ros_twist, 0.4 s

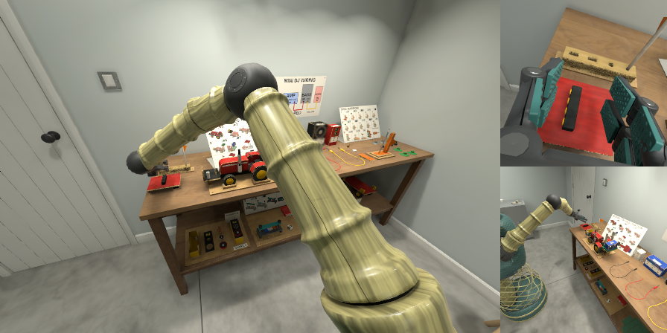R 951 166 132, 83 -2 -55, -3 -100 0, 56. Base. Head -19 30. Camera 135 -30 549, 82 -28 -51, -33 -95 0

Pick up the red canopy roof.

twist: {linear: {x: 0.020, y: -0.002, z: -0.067}, angular: {x: 0.00, y: 0.00, z: 0.00}}
gripper: {position: 0.038}
cmd_vel: {linear: {x: 0.000, y: 0.000}, angular: {z: 0.000}}
head: {pan: 0.00, tilt: 0.00}
